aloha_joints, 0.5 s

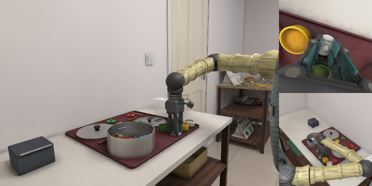R joints 95 53 77 131 87 82 -85, 544 -162 33, 0 -1 -100, 29 96 -1, 24. Torso joints 588. Base. Camera 325 672 361, 43 -89 -17, -90 -43 -4
[1.657, 0.929, 1.351, 2.288, 1.513, 1.430, -1.490, 0.21, 0.588, 0.000, 0.000, 0.000]

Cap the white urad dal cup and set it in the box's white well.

[1.654, 0.929, 1.353, 2.288, 1.512, 1.431, -1.490, 0.00, 0.587, 0.000, 0.000, 0.000]
